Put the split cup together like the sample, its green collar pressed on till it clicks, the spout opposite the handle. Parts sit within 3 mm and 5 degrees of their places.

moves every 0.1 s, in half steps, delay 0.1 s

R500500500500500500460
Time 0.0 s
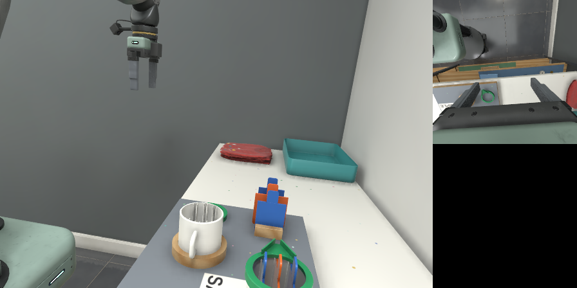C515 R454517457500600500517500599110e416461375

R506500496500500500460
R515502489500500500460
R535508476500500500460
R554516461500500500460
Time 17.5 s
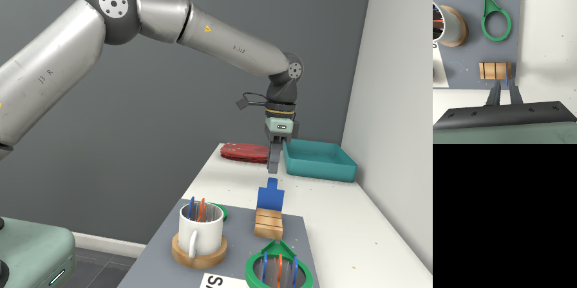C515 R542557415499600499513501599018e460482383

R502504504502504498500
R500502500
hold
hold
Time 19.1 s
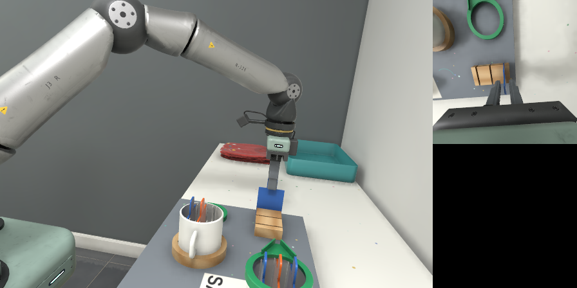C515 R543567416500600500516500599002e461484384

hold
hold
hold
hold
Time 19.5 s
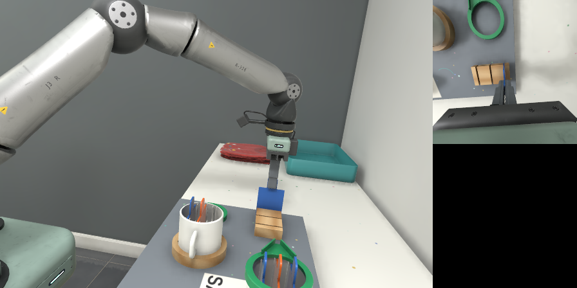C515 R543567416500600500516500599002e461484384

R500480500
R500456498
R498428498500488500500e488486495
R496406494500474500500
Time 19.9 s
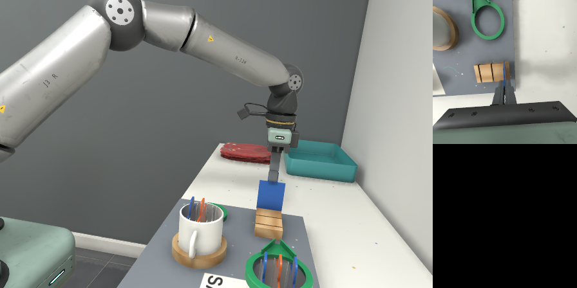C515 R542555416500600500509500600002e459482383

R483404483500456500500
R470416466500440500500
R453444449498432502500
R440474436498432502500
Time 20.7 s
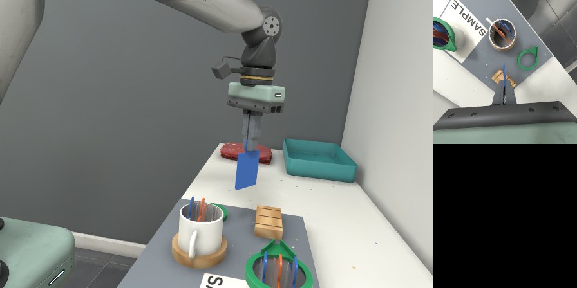C515 R520539390500600500426500568002e436462361

R436500432498432500500
R449502445498434500500
R466504462500446502500
R481506477500462500500
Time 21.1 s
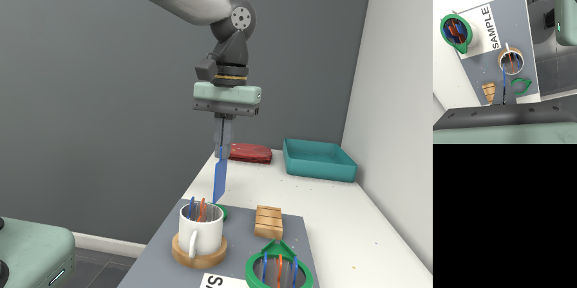C515 R508539378500600500403500526002e424457353

R491506491500480500500
R498506498
hold
hold
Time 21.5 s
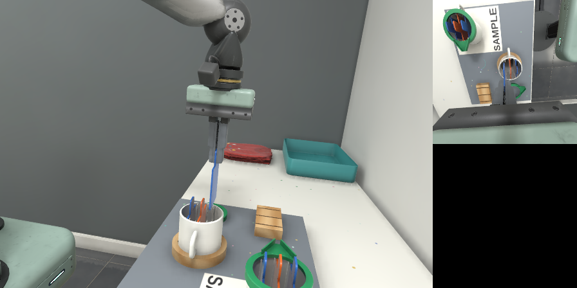C515 R507541377500600500401500517002e423457352

hold
R500512500
R500522498
R500528498
R500528500
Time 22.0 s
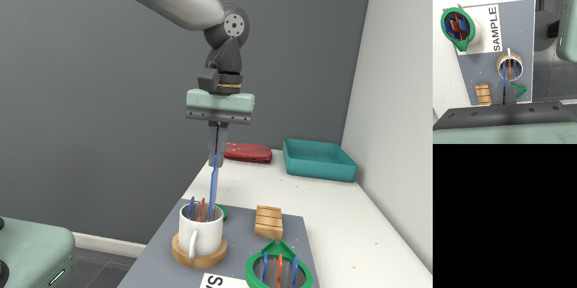C515 R507544376500600500401500517002e424457352

R500532502
R500540500
R500552500
R500562500
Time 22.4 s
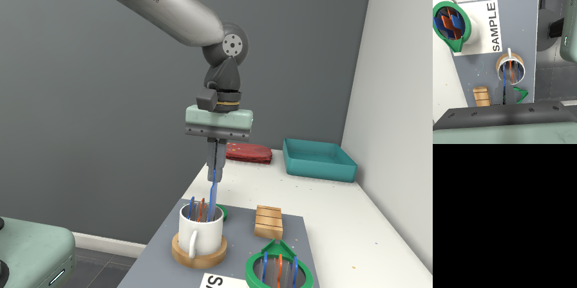C515 R507554376500600500402500517002e427458354

R500560500
R500552500
R500534500
R500516500500502500510
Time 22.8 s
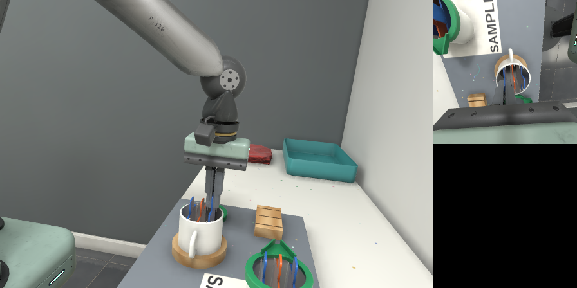C515 R507565376500600500401500517002e432460356

R500506500500502500508
hold
hold
hold
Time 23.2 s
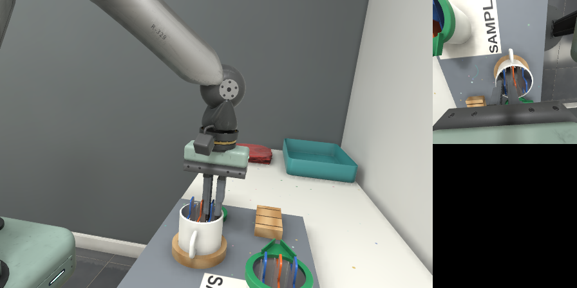C515 R507566376500600500402500518010e433460356

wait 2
R500488500
R500474500
R500462500500506500500
R500456504500514500500
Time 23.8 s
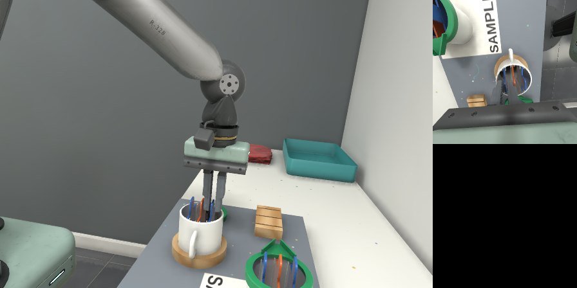C515 R507561376500600500402500520010e430459355

R499466514500534500500
R500484528500552500540
R499496552500562500540
R497500574500564500540e510506531
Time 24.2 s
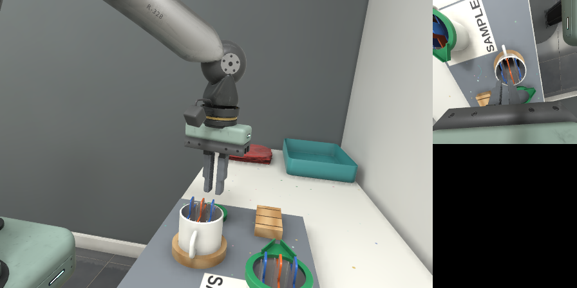C515 R507556381500600500412500547043e429459356

R498506592500566500540
R496516602500566500539
R498540594500566500500
R497564580500564500500
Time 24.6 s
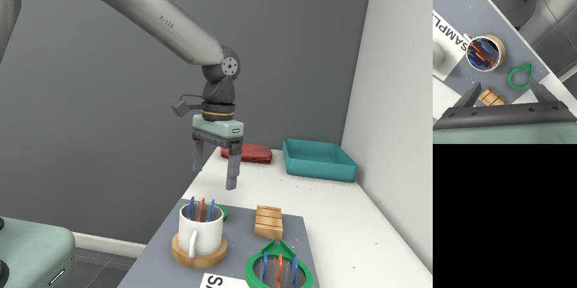C515 R506559402500600500446500584106e434462366

R500578558500554500500
R500578536502542500500
R499562516502524500500
R498540506
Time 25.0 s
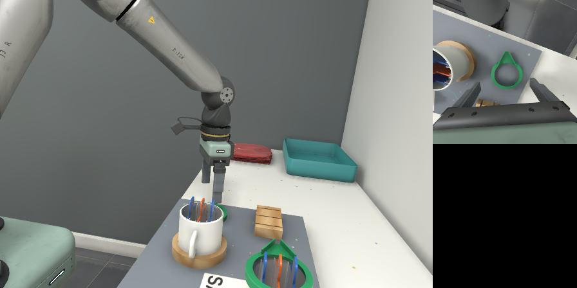C515 R506575413500600500481500598106e441467376

R500518500
hold
R500500500
hold
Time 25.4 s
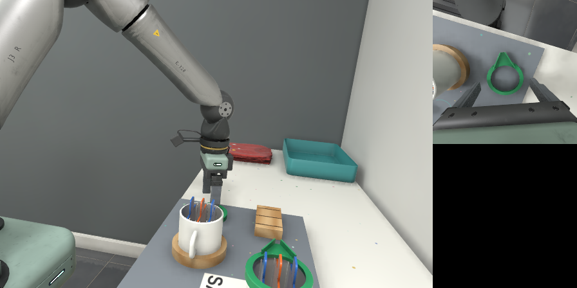C515 R506579413500600500482500598106e442468376

hold
R500508500
R500518502
R498532502
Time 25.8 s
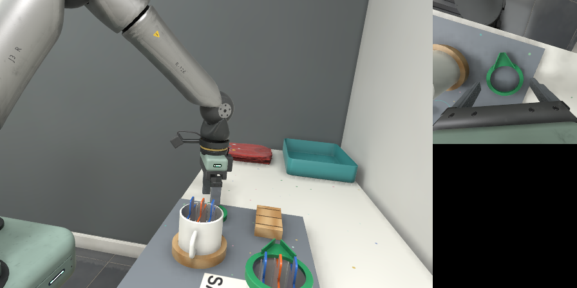C515 R506581414500600500482500598106e442469377

R498538500
R500528500
R502514500
hold
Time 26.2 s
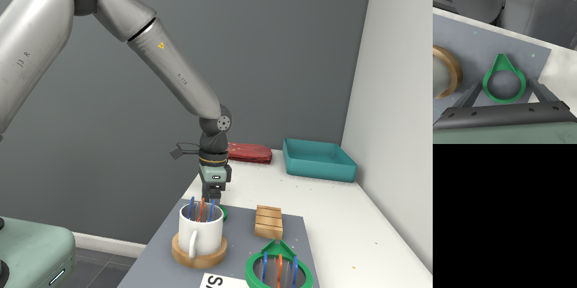C515 R505587414500600500482500598106e445471379

hold
R498500500500502500460
R500500500500502500460
R500500500500500500460
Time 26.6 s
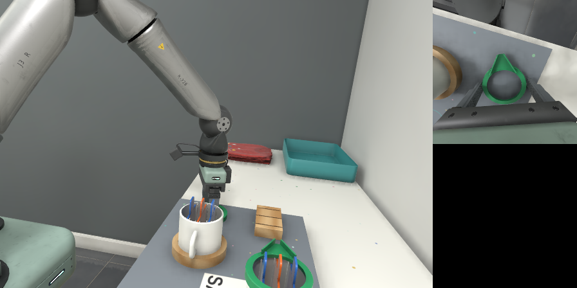C515 R506587414500600500483500598091e445471379

R500500498500500500490
R500500500500500500490
R500500500500500500490
hold
hold
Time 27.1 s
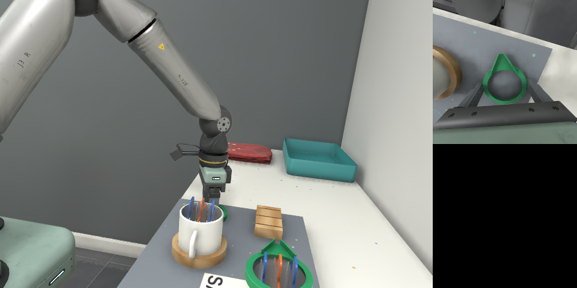C515 R505587414500600500483500598091e445471379

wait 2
R500484500
R500462500500502500500
R500434496500514500500
R499412490500530500500
